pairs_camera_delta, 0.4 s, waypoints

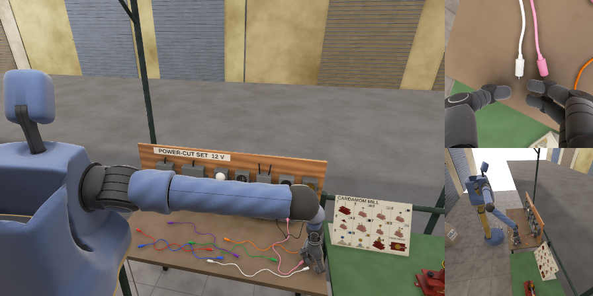R 471 610 1395, 14 86 49, -31 -43 85, 25, tips 0 -25 159, 15 23 160, -15 23 160. Base. Camera 1197, -1 -89 -46

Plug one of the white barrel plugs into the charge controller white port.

position x=+0 y=+7 z=+4 grip=+1 thumb thumb_x=+0 thumb_y=-1 thumb_z=-1 index index_x=+0 index_y=+0 index_z=+0 middle middle_x=+0 middle_y=+0 middle_z=+0 | base forward=+0 left=+0 turn_left=+0.0
